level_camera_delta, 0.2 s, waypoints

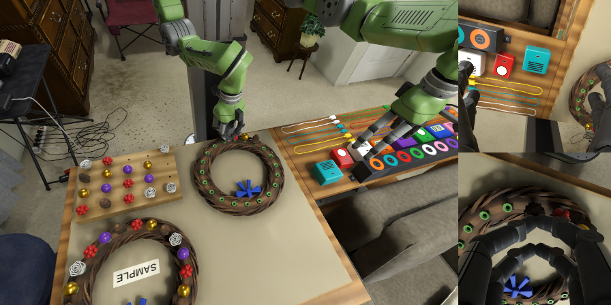R 27 519 455, 0 100 0, 81 0 59, 0, tips 18 -4 146, 18 8 147, -18 7 146, -18 -5 146. L 407 370 326, 0 100 0, -88 0 -48, 126, tips 18 74 147, 18 -74 147, -18 -74 147, -18 74 147. Base. Camera 627, 5 81 59, 100 -6 0

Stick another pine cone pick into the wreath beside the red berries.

R499511500500500500500t500505498i500490496m500492496r500509496 L500500500 B500500500
